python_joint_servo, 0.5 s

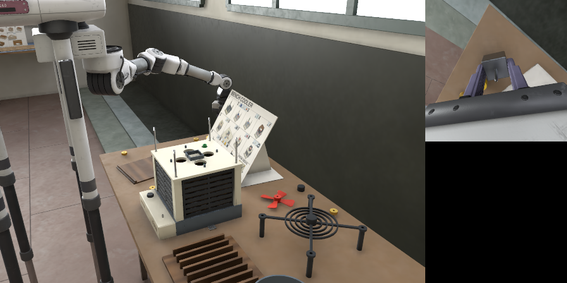R joints -52 92 118 61 74 67 -55, 824 267 58, 0 1 -100, 76 -65 0, 39. Torso joints 690. Base. Camera 53 -1306 725, 38 84 -40, 91 -42 -2
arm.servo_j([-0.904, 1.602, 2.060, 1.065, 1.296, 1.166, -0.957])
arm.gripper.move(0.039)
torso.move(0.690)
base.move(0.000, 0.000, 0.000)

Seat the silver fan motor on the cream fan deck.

arm.servo_j([-1.143, 1.822, 2.009, 1.511, 1.272, 1.169, -1.110])
arm.gripper.move(0.028)
